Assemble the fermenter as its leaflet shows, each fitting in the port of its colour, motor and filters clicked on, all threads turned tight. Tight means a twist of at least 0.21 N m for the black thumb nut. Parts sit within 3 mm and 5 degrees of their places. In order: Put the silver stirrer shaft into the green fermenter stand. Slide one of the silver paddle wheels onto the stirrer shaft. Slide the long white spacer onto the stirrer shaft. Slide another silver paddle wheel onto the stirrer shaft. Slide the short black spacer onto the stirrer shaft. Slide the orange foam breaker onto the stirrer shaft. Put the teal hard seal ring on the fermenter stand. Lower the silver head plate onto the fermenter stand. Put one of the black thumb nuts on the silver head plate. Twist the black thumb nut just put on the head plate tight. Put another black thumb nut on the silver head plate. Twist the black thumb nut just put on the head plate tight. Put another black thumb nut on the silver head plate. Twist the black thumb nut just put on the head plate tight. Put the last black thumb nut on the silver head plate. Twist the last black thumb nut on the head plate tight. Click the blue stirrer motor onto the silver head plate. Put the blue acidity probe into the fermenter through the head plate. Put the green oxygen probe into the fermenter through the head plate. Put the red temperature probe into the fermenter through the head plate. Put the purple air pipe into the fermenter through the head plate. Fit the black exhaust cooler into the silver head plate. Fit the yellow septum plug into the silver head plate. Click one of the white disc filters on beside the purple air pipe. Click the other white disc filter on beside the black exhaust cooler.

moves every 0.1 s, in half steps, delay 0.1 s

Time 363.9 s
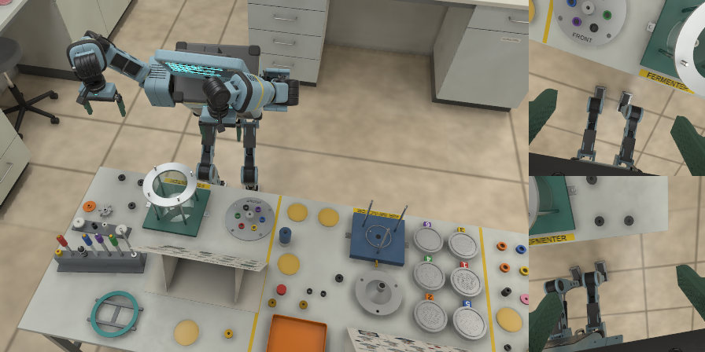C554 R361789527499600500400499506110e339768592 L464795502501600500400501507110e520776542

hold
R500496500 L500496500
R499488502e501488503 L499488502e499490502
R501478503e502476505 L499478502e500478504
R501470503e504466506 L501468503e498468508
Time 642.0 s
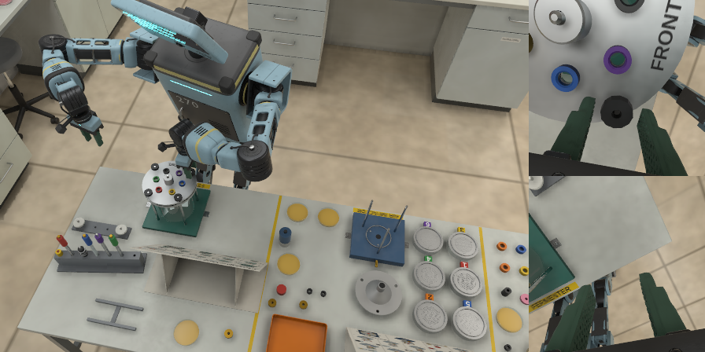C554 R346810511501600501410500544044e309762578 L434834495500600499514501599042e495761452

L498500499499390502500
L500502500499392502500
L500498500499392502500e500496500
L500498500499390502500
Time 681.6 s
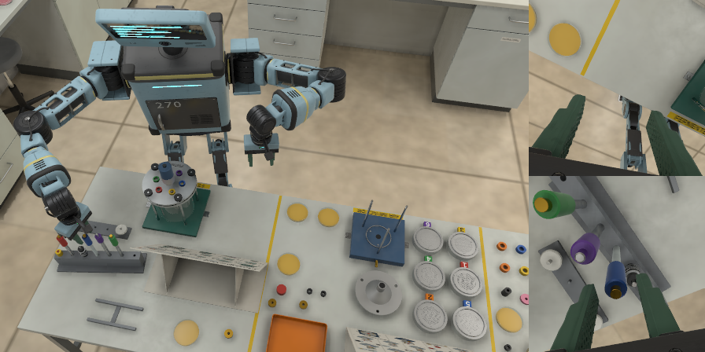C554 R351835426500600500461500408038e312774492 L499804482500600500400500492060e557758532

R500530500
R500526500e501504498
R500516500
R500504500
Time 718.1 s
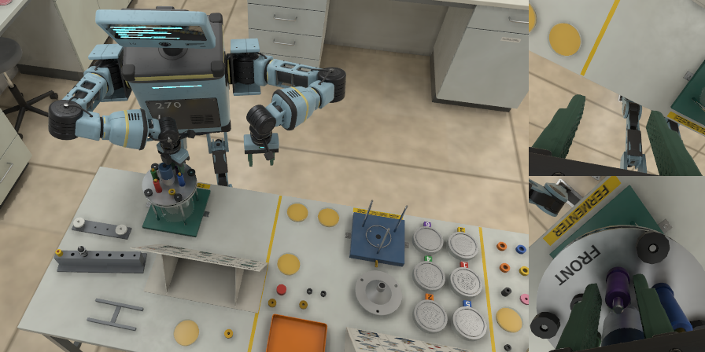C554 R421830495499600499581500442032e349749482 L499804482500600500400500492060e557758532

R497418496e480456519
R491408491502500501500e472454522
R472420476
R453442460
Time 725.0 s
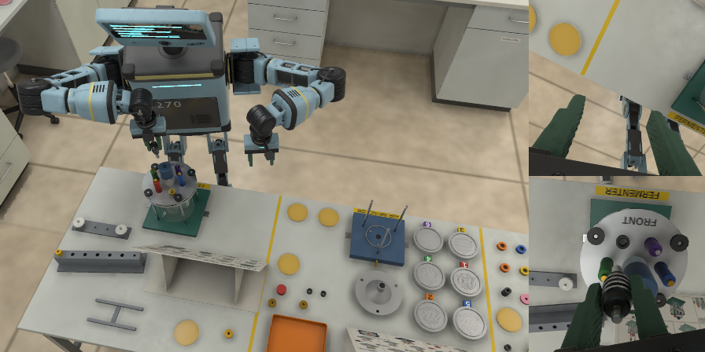C554 R408803496499600500599501515026e332738490 L499804482500600500400500492060e557758532

R506580507501498498500e515536478
R503556504e508518488
R501530503e505510494
hold
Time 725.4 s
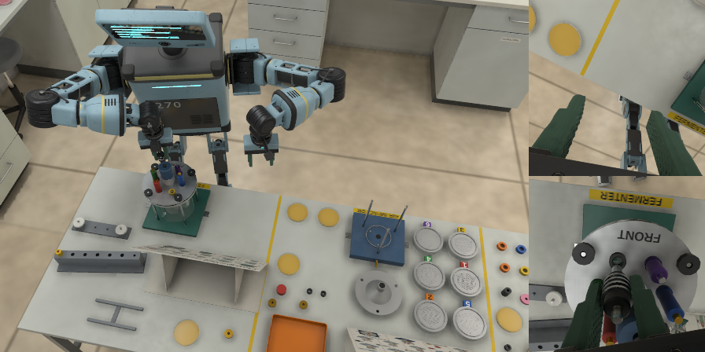C554 R408816497500600500599500516026e334743487 L499804482500600500400500492060e557758532

hold
R500498500
R500502500
R501514498
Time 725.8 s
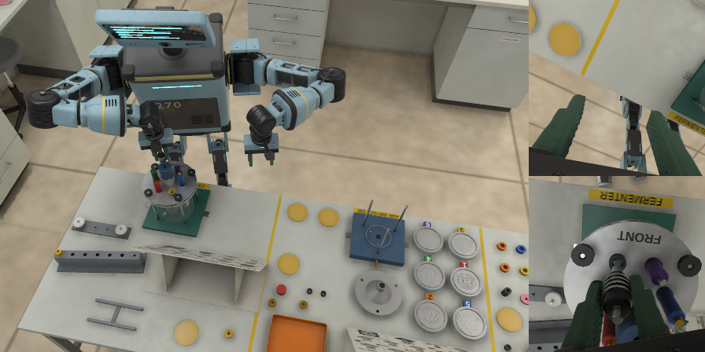C554 R408816497500600500599500516026e334744487 L499804482500600500400500492060e557758532

R502526496499500502500
R501528498
R500524500
R500522500
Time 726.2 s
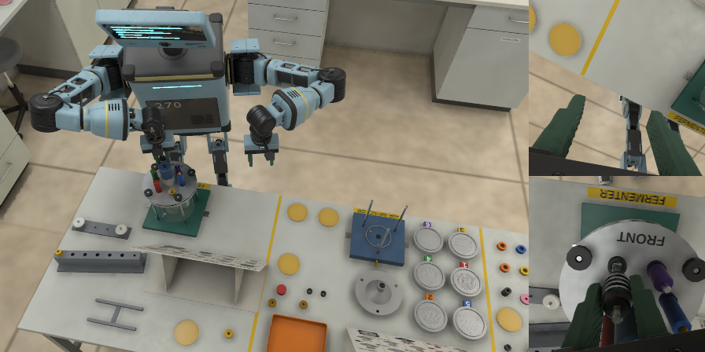C554 R409822497499600500599501516026e336747485 L499804482500600500400500492060e557758532

R500520500
R500522500
R500522500
R500522500
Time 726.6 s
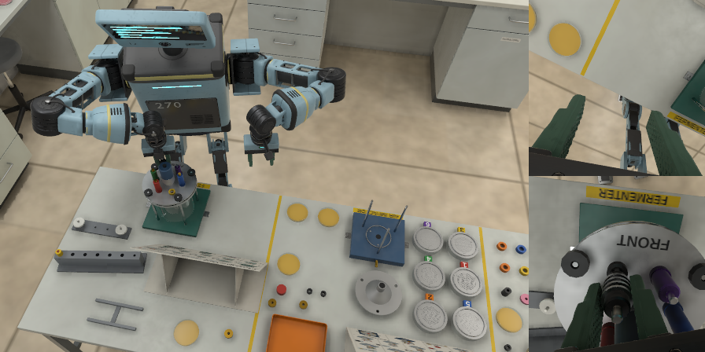C554 R409826497499600500599501516026e336749484 L499804482500600500400500492060e557758532

R500520500
R500512500
hold
hold
R498504499500500500512
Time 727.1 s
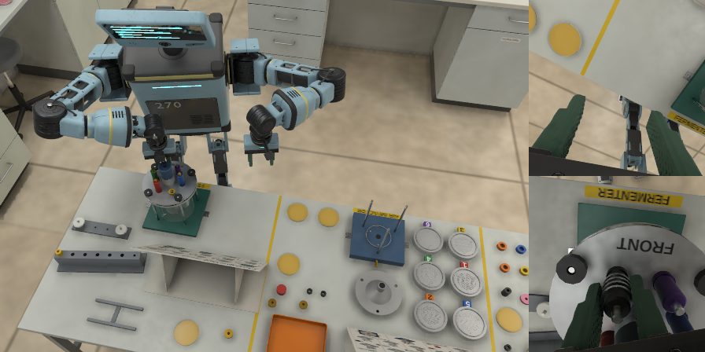C554 R409829497499600499599501516026e337751483 L499804482500600500400500492060e557758532

hold
R500502500
hold
hold
hold
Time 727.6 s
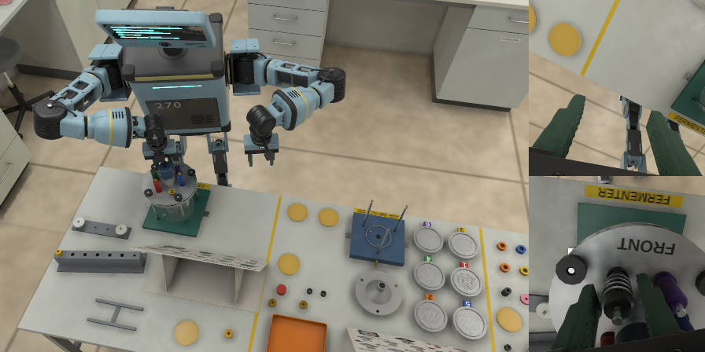C554 R409830497499600499599501516038e337752483 L499804482500600500400500492060e557758532

R500472500e494476508
R500440500e489464515
R497414496501502498500e478456523
R491408491501506498500e467456527
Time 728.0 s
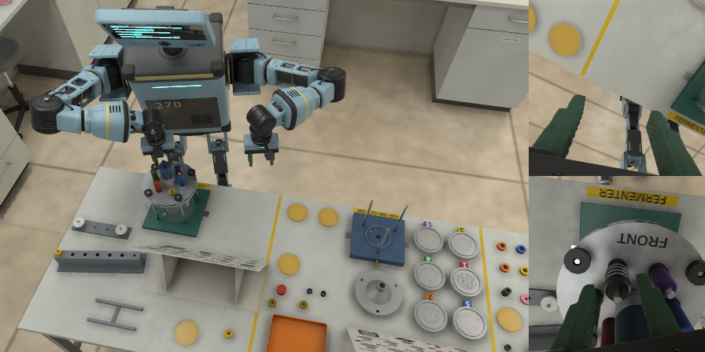C554 R409821497500600499599501516038e336747485 L499804482500600500400500492060e557758532

R471424477500516500500e455468530
R451454463502528501500e443484531
R440488454502534501500
R436512452500536500500
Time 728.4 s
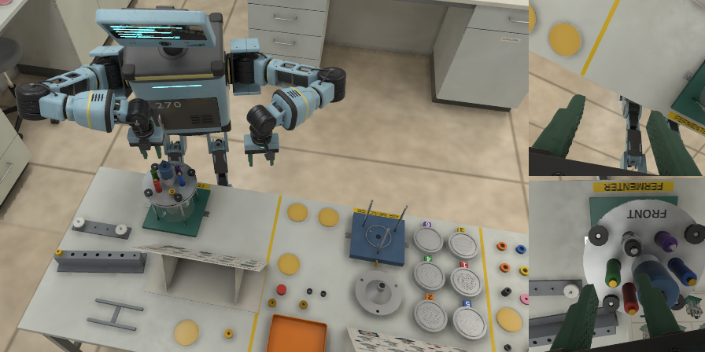C554 R401807491500600500600500501038e326740491 L499805482500600500400500492060e557758532

R435528451499536502500
R436538452499538502500
R436540452500538500500e454526522
R436540452500536500500
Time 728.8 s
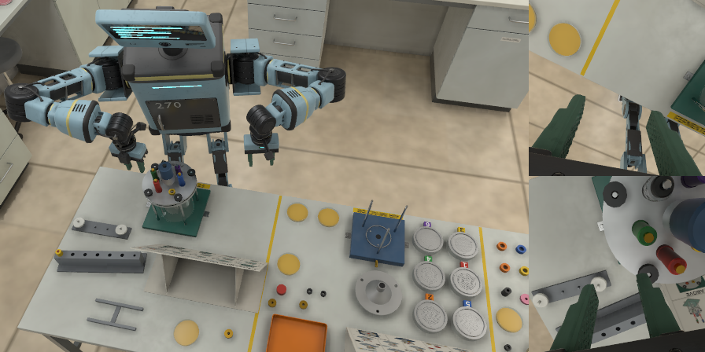C554 R385815479500600500595500469038e311748497 L499804482500600500400500492060e557758532

R436540452499536502500
R436542452499536502500
R436538452500536500500
R436538452500538500500
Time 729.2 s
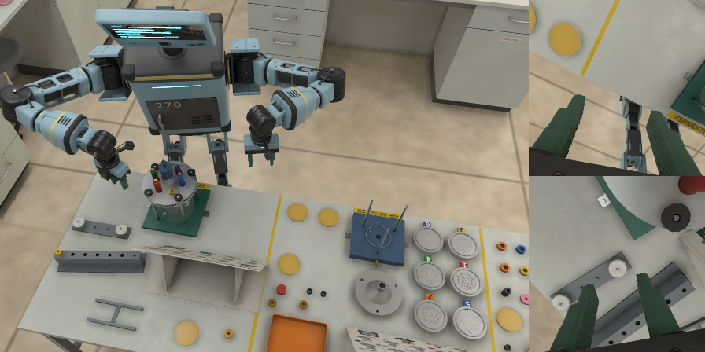C554 R373822470500600500585500448038e305753501 L499804482500600500400500492060e557758532

R436540452499536502500e480518515
R436540452499536502500e482516514
R436538452499536502500e483520512
R436540454500536500500e487520509
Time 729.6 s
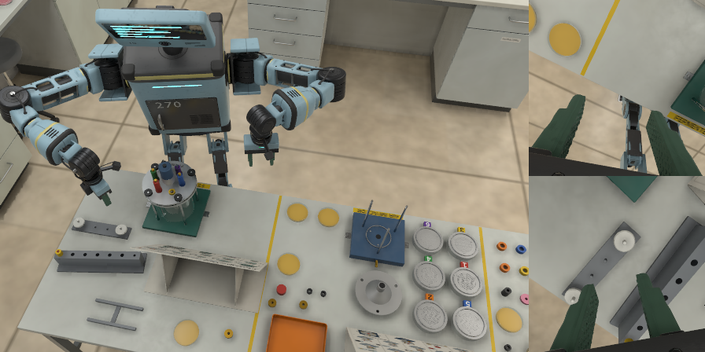C554 R357832458500600500565500424038e299759505 L499804482500600500400500492060e557758532

R436542454500536500500
R436538452497536501500
R436540452499538502500
R436538452500538500500
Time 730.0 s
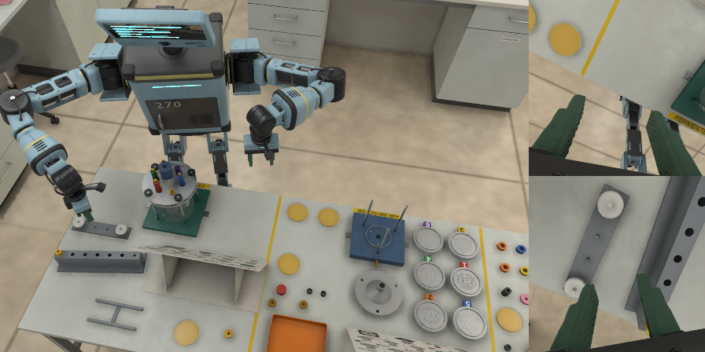C554 R343841448500600500541500409038e298764506 L499804482500600500400500492060e557758532

R436540452498536499500
R436540454499536502500e508516488
R436538452499536502500e514514485
R439538451499536502500e517518484
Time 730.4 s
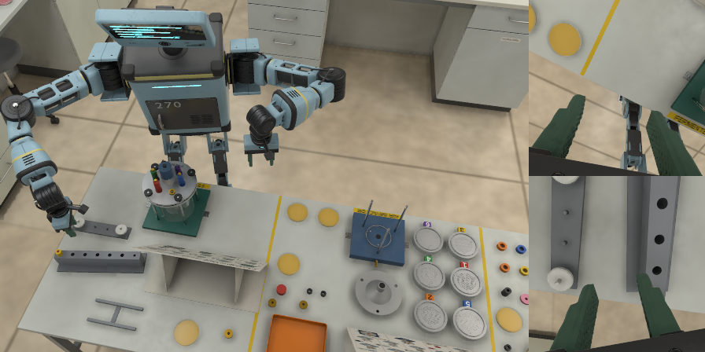C554 R329849438500600501514501401038e299768503 L499804482500600500400500492060e557758532

R440538454497536501500
R442540459500534500500
R453526464500526500500
R467518476499518502500
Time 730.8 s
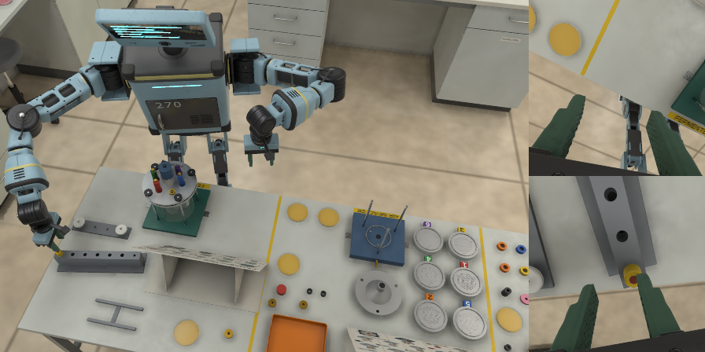C554 R317857429501600501490501401038e304774499 L499804482500600500400500492060e557758532

R484510488497510501500
hold
hold
hold
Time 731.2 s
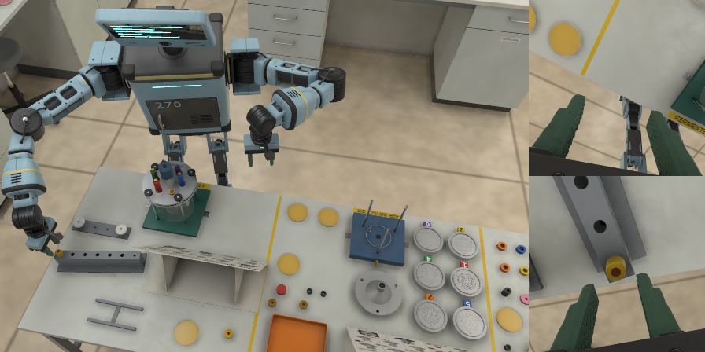C554 R315858427500600500485500401038e304775498 L499804482500600500400500492060e557758532

R510516498
R516532494
R513536495
R504530497500500500500
